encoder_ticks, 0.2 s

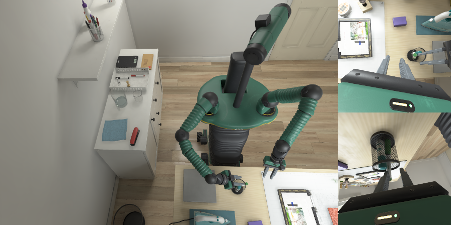R joints 43 100 76 84 138 -54 97, 515 4 72, -13 80 -58, -99 -17 0, 34. L joints 42 31 54 122 128 -27 35, 512 149 184, 34 -9 -94, -24 -97 0, 32. Torso joints 671. Base. Camera 956 -348 1544, -55 -9 -83, -5 100 -7
2541,3182,2913,3002,3617,1428,3152,34,2521,2398,2664,3431,3500,1746,2444,32,671,0,0,2048

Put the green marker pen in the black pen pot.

2542,3180,2914,3002,3618,1426,3151,34,2521,2397,2664,3431,3500,1746,2444,32,671,0,0,2048
